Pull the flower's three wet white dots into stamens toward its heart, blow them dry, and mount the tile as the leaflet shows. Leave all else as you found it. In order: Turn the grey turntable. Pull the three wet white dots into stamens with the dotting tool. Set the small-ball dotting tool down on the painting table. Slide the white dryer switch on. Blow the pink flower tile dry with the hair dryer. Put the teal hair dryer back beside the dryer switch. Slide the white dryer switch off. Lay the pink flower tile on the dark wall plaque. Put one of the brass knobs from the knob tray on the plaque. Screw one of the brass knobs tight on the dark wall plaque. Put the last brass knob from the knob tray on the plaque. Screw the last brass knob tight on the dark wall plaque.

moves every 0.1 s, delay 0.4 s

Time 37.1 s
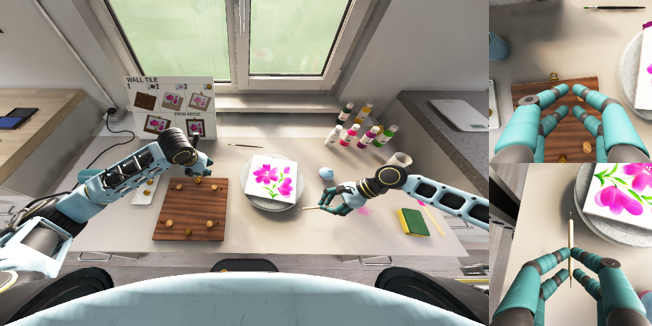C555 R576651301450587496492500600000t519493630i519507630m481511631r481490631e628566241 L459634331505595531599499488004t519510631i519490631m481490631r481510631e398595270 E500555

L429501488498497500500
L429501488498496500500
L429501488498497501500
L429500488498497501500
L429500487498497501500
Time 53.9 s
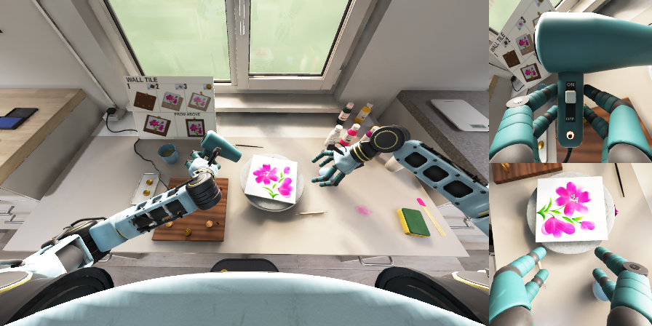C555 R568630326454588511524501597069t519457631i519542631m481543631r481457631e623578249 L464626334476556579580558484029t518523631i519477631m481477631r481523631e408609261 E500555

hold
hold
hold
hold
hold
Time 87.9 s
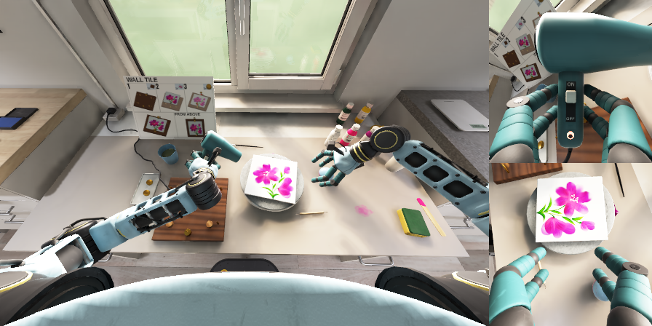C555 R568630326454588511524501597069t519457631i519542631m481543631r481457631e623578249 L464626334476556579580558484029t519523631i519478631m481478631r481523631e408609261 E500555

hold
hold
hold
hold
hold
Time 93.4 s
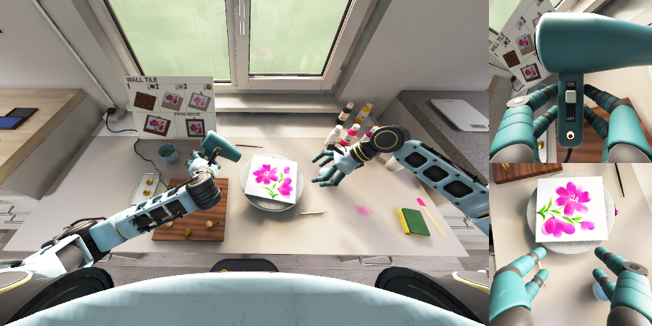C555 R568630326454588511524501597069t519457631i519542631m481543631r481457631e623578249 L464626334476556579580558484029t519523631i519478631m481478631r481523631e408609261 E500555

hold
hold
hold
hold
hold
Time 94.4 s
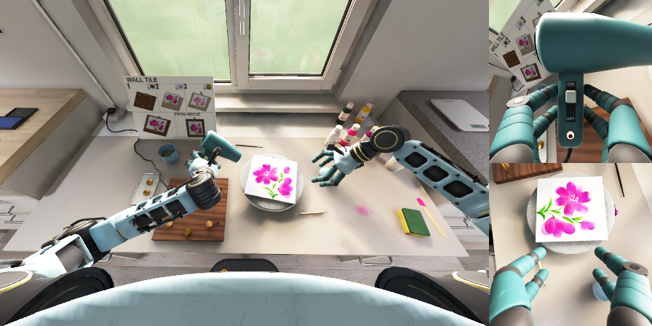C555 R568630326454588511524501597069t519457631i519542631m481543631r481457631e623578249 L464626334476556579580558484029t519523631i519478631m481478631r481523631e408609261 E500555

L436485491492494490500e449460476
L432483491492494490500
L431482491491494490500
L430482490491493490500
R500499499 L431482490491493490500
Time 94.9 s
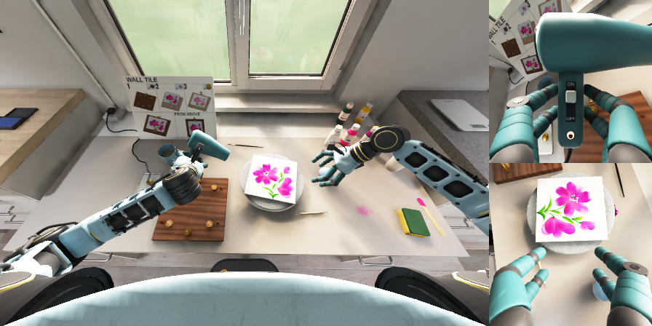C555 R567624328454588510523501597069t519457631i519542631m481543631r481457631e623572252 L449617333477563574585550484029t519523631i519478631m481478631r481523631e399597257 E500555

Re499502501 L432483490491494491500e472364476
L434483491491495491500e495355482
L432484491491494491500e513372481
L429484490492493491500m499532484e523404479
L428485490493493491500
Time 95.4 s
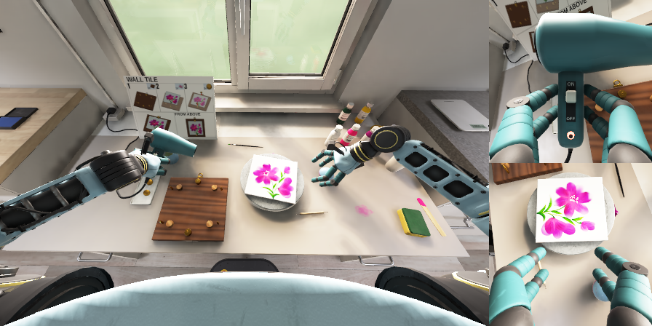C555 R568630326454588511524501597069t519457631i519542631m481543631r481457631e624578249 L422618329481575563592535485029t519523631i519478631m481478631r481523631e377576244 E500555

L427486490494494492500
L427487491494494492500
L427489491494495493500
L429490491494495493500
L430492490494496493500
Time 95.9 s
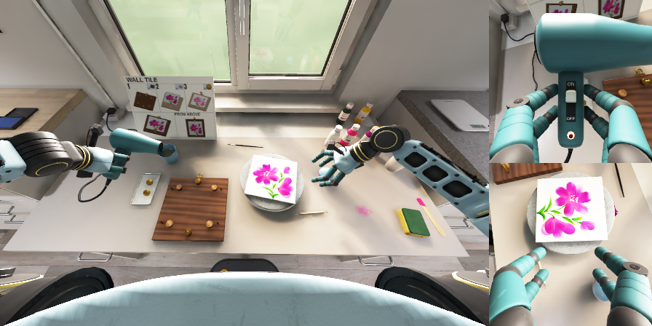C555 R568630326454588511524501597069t519457631i519542631m481543631r481457631e623579249 L394613325488585551597521488029t519523631i519478631m481478631r481523631e379528235 E500555

L432493489494496493500
L433497490494496493500
L435504490494496494500
L443518491495496495500
L452532492496497496500
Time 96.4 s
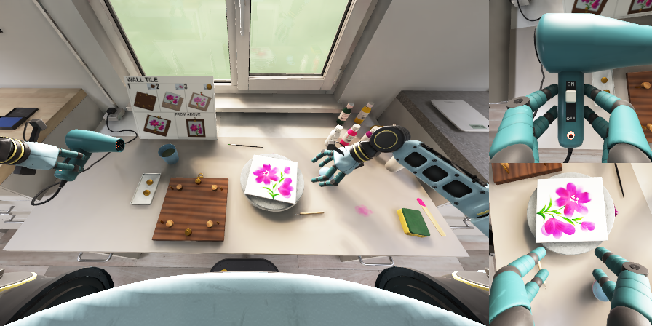C555 R568630326454588511524501597069t519457631i519542631m481543631r481457631e624579250 L364610321494590542599510494029t519523631i519478631m481478631r481523631e381526230 E500555

L468545494497498497500
L481553496
L492557497
L499558498500499501500
L502558498
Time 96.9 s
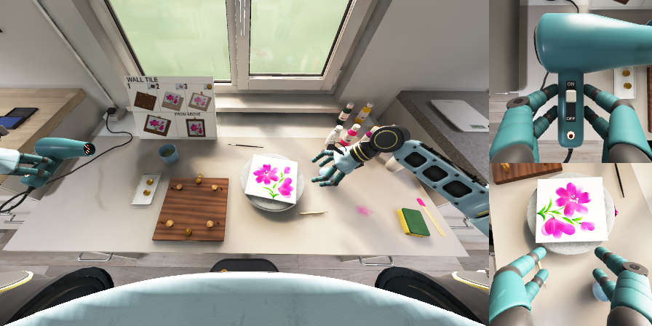C555 R569630326454588511524501597069t519457631i519542631m481543631r481457631e624579250 L339616318500594535600501498029t519523631i519478631m481478631r481523631e376540233 E500555

L503558498
L503557498
L503554498
L503543499
L503531499
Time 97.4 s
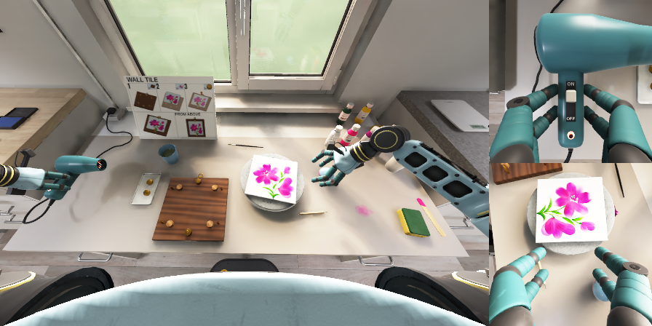C555 R569630326454588511524501597069t519457631i519542631m481543631r481457631e624578249 L336640318501594534600499499029t519523631i519478631m481478631r481523631e374556240 E500555

L503519499
L503512499
L502506499
L501502499
hold
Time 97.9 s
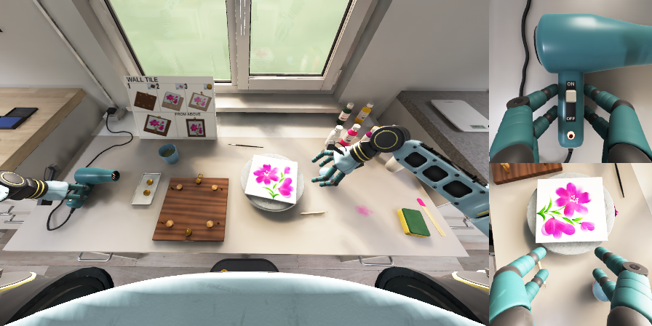C555 R569630326455588511524501597069t519457631i519542631m481543631r481457631e624578249 L336659317501594534600500499029t519523631i519478631m481478631r481523631e376570244 E500555

hold
hold
L501500499t500489497i500518494m500517494r500482494
Lt500501500i500501500m500501500r500500499
Lt500502500i500498500m500498500r500502500
Lt500504500i500496500m500496500r500504500
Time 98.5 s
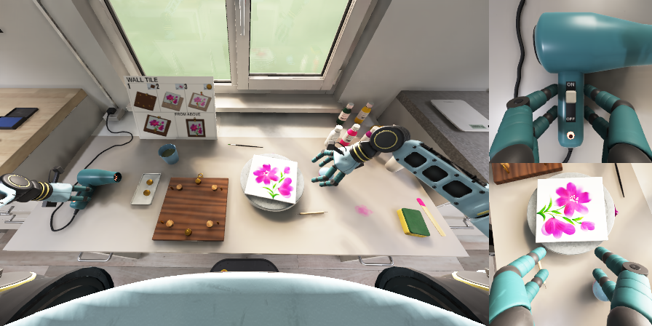C555 R568630326454588511524501597069t519457631i519542631m481543631r481457631e624579250 L336661318500594534600500499029t519523631i519477631m481478631r481523631e377573246 E500555

Lt500508500i500490500m500491500r500508500
Lt500508500i500490499m500491500r500509500
Lt500505500i500494499m500494500r500505500
Li500498500
hold
hold
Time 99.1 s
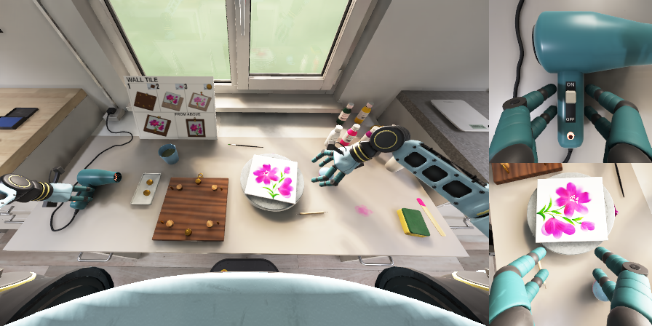C555 R568630326454588511524501597069t519457631i519542631m481543631r481457631e624579250 L336662318500594534600500499043t519530631i519470631m481471631r481530631e377573246 E500555

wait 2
L501494499
L501485499
L501475499
L500466499
L505465499498500500500
L513469498494500500500
L521478497490500500500
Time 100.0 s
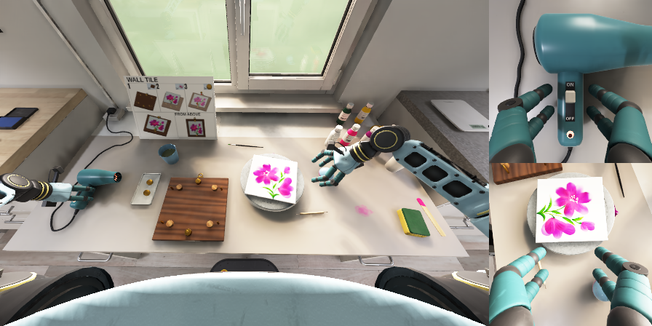C555 R568630326454588511524501597069t519457631i519542631m481543631r481457631e624579250 L336660318500594534600500499050t519533631i519466631m481467631r481533631e377572245 E500555

L524486495488500500500
L520493496490500500500
L512497497
hold
L502499499
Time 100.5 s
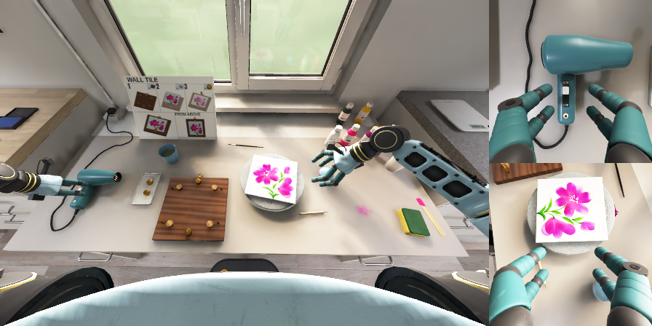C555 R568630326454588511524501597069t519457631i519542631m481543631r481457631e624579250 L339648317500596529600501499050t519533631i519466631m481467631r481533631e375562242 E500555

hold
hold
hold
L501499499
L502499499
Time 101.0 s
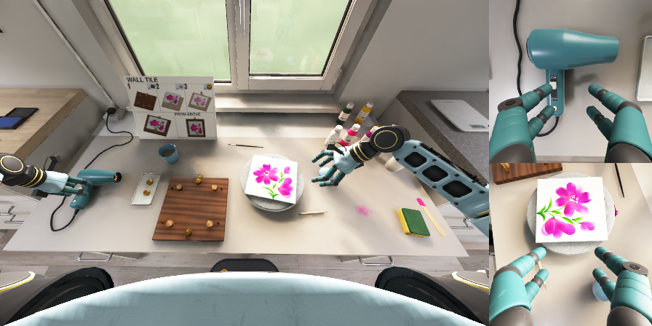C555 R568630326454588511524501597069t519457631i519542631m481543631r481457631e624579250 L344646316500598521600500499050t519533631i519466631m481467631r481533631e374561242 E500555

hold
hold
L501499499
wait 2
L500505499500500499500
L500511499
L500515499
L500514499
L501512499
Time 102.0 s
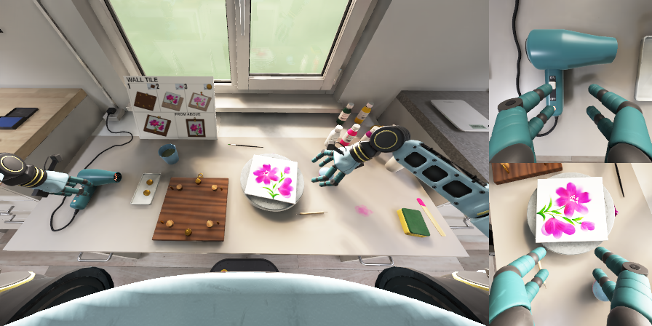C555 R568630326454588511524501597069t519457631i519542631m481543631r481457631e624579250 L344646316500598521600500499050t519533631i519466631m481467631r481533631e374561242 E500555

L500510499
L500507499
L501504498
L501504497
L501504495
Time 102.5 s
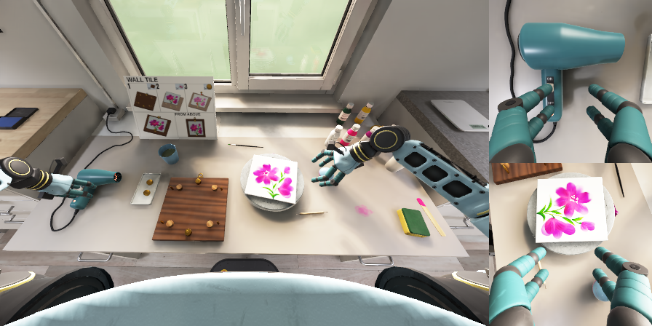C555 R568630326454588511524501597069t519457631i519542631m481543631r481457631e624579250 L344652316501598521600499499050t519533631i519466631m481467631r481533631e375564243 E500555

L500504492
L501504490
L500503490
L501503491i500501501
L500503492
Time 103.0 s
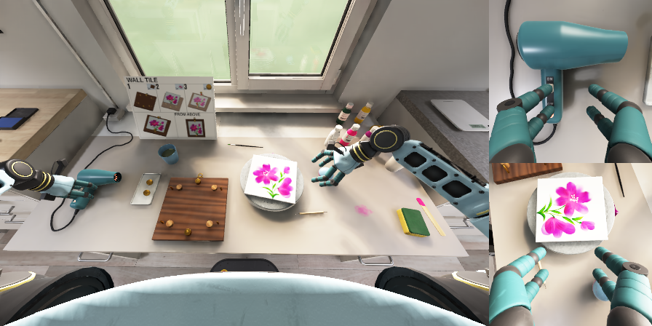C555 R568630326454588511524501597069t519457631i519542631m481543631r481457631e623579250 L344652316500598521600501499050t519533631i519467631m481467631r481533631e374565243 E500555

L500503493
L501500495
L501496496
L501488497
L500479498
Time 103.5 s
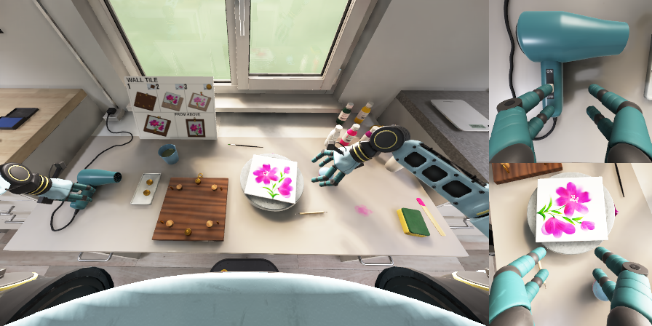C555 R568630326454588511524501597069t519457631i519542631m481543631r481457631e623579250 L344652313499598521600501499050t519533631i519467631m481467631r481533631e374562242 E500555

L501472499
L501472499
L501480499
hold
hold
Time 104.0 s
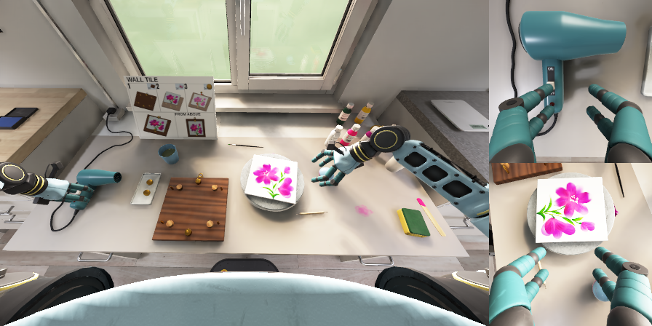C555 R568630326455588511524501597069t519457631i519542631m481543631r481457631e624579250 L344650312500598521600500499049t519533631i519467631m481467631r481533631e374558240 E500555

hold
hold
L501499499
R498503500 L506496499t500510500i500489499m500490500r500510500
R492509501 L514492499
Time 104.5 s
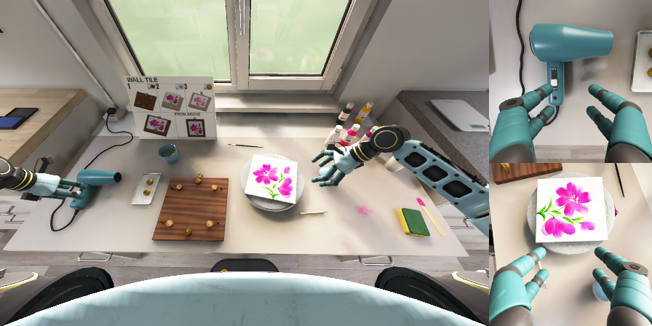C555 R568630326454588511524501597069t519457631i519542631m481543631r481457631e624579250 L344642312501598521600500499049t519533631i519468631m481467631r481533631e374554239 E500555

R484518504501499500500 L527488500500501500500
R477527506501498500500 L542485502501504499500i500496500r500504500
R475530507501498500500 L554486505501510498500
R478527506501498500500 L563490508502517497500
R484519504 L567494511502522496500
L569497512503524496500
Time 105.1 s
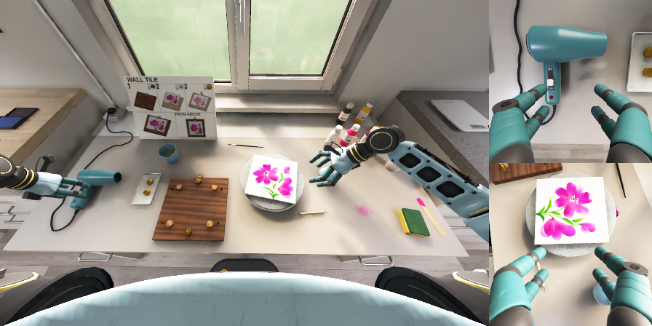C555 R566632327454588511524501597069t519457631i519542631m481543631r481457631e622581251 L348641312500598521600500499067t519542631i519458631m481459631r481541631e374551238 E500555

L569497513503525496500
L569498513503525496500
L569497514503525495500
L569498514503525495500
L568498514503525496500
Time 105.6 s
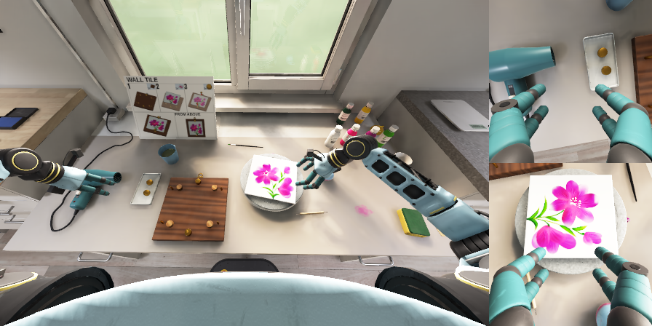C555 R558642329454588510521500598069t519457631i519542631m481543631r481457631e617590255 L372637315508597522597497477070t519543631i519457631m481457631r481543631e374546236 E500555

L568498514503525496500
L568497514504525496500
L568497513503524496500
L569497513503524496500
L569498513503524496500
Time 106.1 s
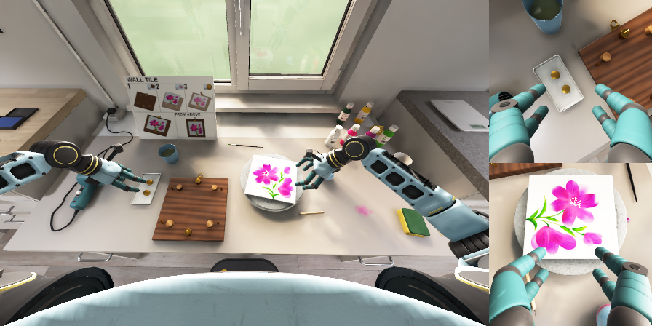C555 R557643329454588510521500598069t519457631i519542631m481543631r481457631e617590255 L401636321521596520583494444070t519543631i519457631m481457631r481543631e374556240 E500555

L569498514503525496500
L568498514503525496500
L568498514503525496500
L568497514504524496500
L569497514504524496500
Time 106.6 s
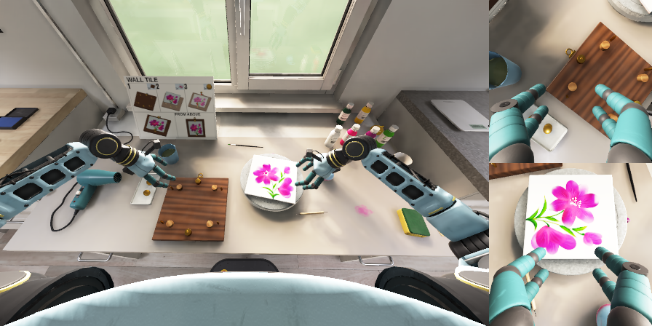C555 R557643329454588510521500598069t519457631i519542631m481543631r481457631e617590255 L430635327532594515557493418070t519543631i519457631m481457631r481543631e379576251 E500555

L569497513504524496500
L569498513503525496500e546512542
L568498513503525496500
L567499513503523496500
L565501512503521497500
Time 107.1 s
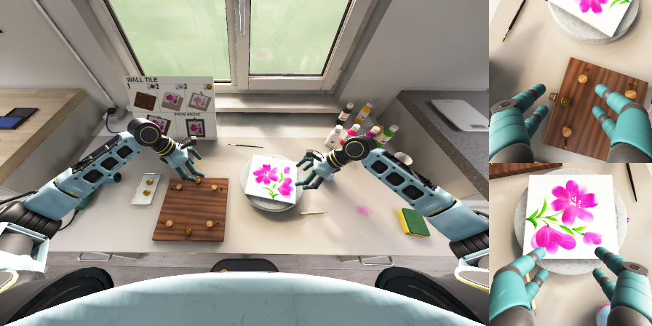C555 R557643329454588510521500598069t519457631i519542631m481543631r481457631e617589255 L458635333541591505525495403070t519543631i519457631m481457631r481543631e393590267 E500555

L559507510503517497500
L550514506503511498500
L539520502
L529521500
L519516499501500499500
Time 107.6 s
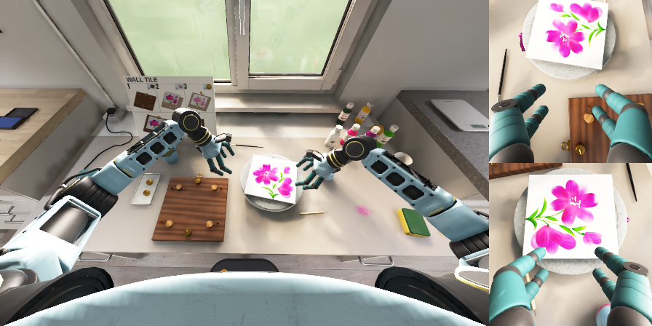C555 R557643329454588510521500598069t519457631i519542631m481543631r481457631e617589255 L487634339545589493489497401070t519543631i519457631m481457631r481543631e413594284 E500555

L509510499
hold
hold
hold
hold
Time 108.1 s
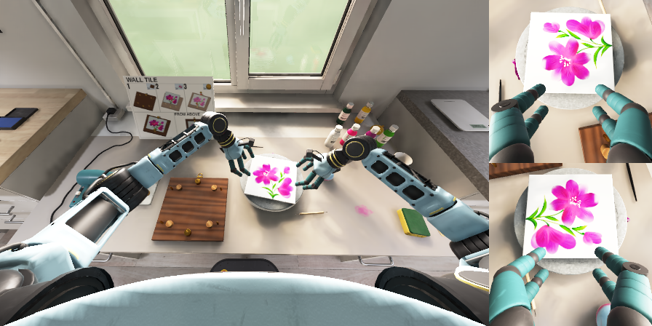C555 R556636331454588510520500598069t519457631i519542631m481543631r481457631e616583257 L503635342546588490480500402070t519543631i519457631m481457631r481543631e427589289 E500555

hold
hold
L498499499
hold
hold
L498500499
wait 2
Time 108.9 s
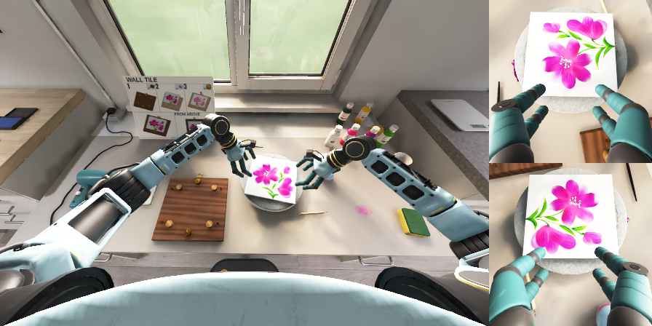C555 R556636331454588510520500598069t519457631i519542631m481543631r481457631e616583257 L503636342546588491480500402070t519543631i519457631m481457631r481543631e427589289 E500555

hold
R498506499 L500506499
R498513500 L500513499
R497520500 L501520499500501501500
R497522500500501499500 L501522499
R495520500 L504520499
R493515500 L505516498
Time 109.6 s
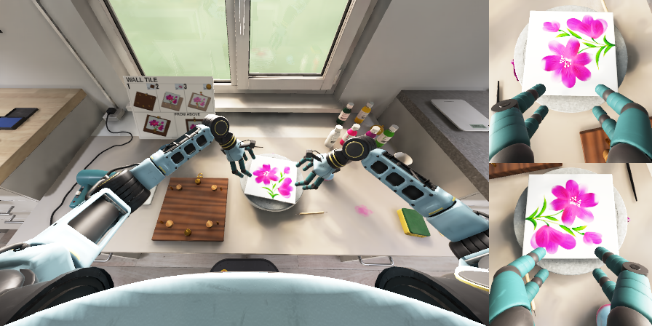C555 R556637331454588510520500598069t519457631i519542631m481543631r481457631e616583257 L503637342546588491480500402070t519543631i519457631m481457631r481543631e427589289 E500555

R491509500 L506510498
R491504501500500500500 L507504497
hold
hold
R498499499
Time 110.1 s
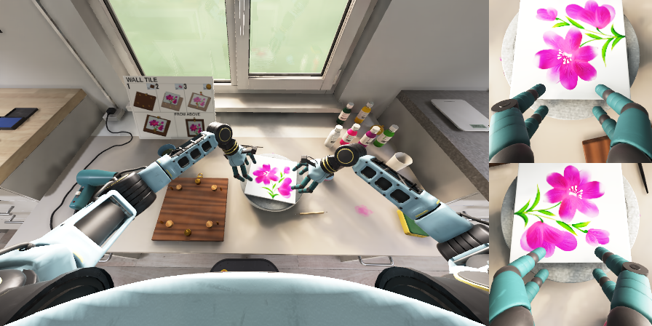C555 R555645331454588510521500598069t519457631i519542631m481543631r481457631e614587258 L505645342546588490479500402070t519543631i519457631m481457631r481543631e430591288 E500555

hold
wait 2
R498499499 L501499499
R495499500 L503499498
R492499500 L506499497
R490499501 L508499497
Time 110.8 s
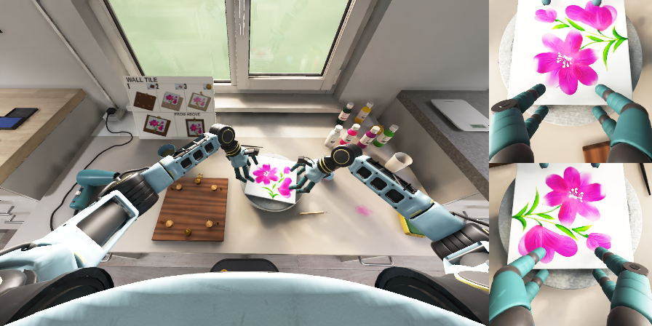C555 R553646332454588510521500598069t519457631i519542631m481543631r481457631e612588259 L506646341545589490480500402070t519543631i519457631m481457631r481543631e432592288 E500555

R488499501 L510499496
hold
Lr500500501
L510498496
R489497501 L510497496
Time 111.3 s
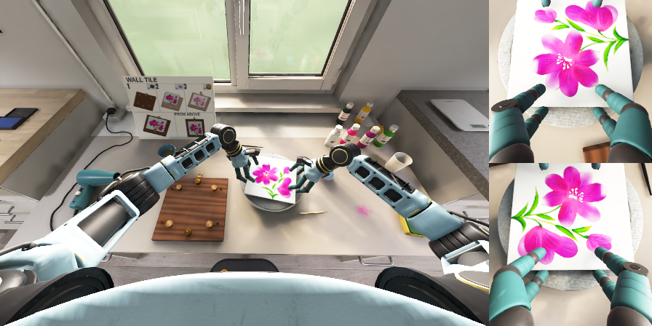C555 R552646332455589509521500598069t519457631i519542631m481543631r481457631e612588259 L507646341544589490479500402070t519543631i519457631m481458631r481543631e432591288 E500555

R489495501 L510495496m500499501
R489491501r500499501 L510491496m500498501r500499501
R489487500 L510487495
R490482500 L510482495
R490478500 L510478495
R490476501 L510476496
